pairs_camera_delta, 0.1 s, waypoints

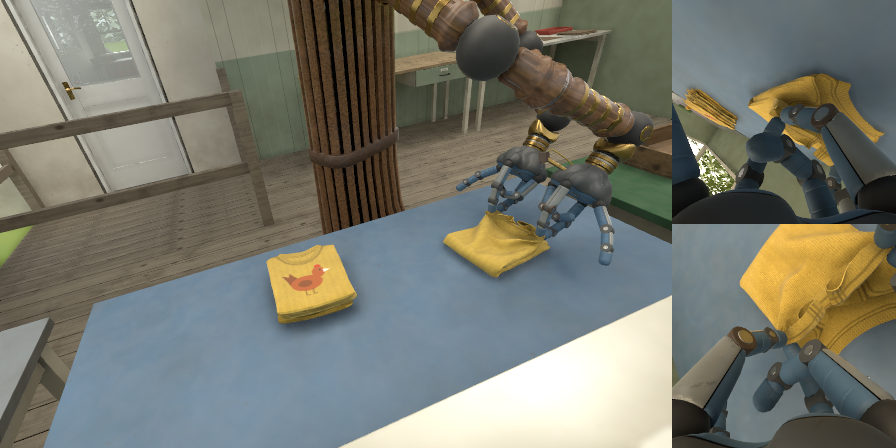R 507 19 836, -54 81 24, 75 32 58, 0, tips 0 -8 177, -26 0 113, 0 12 179, -139 0 161. L 444 -45 951, -48 86 14, 74 32 60, 0, tips 0 8 177, 141 0 160, 0 -12 179, 26 0 113. Base. Camera 586, -11 -84 -54

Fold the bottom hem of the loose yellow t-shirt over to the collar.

R: position x=-1 y=+1 z=-1 rotation rx=+0.3 ry=+0.2 rz=-0.5 grip=-1 thumb thumb_x=+0 thumb_y=+5 thumb_z=-2 index index_x=+0 index_y=+0 index_z=+0 middle middle_x=+0 middle_y=-6 middle_z=-3 ring ring_x=-1 ring_y=+0 ring_z=-1 | L: position x=-1 y=+1 z=+0 thumb thumb_x=+0 thumb_y=-4 thumb_z=-3 index index_x=+0 index_y=+0 index_z=+0 middle middle_x=+0 middle_y=+6 middle_z=-3 ring ring_x=+0 ring_y=+0 ring_z=+1 | base forward=+0 left=+0 turn_left=+0.0
